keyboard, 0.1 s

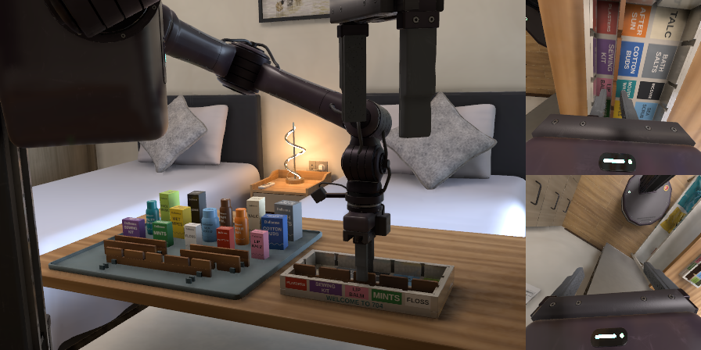R 92 44 471, 0 100 0, -20 0 98, 110. L 176 396 1062, 0 100 0, 45 0 89, 24. Base. Camera 448, -1 19 98, 100 4 0

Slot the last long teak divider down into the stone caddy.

L> a5 r7 w2
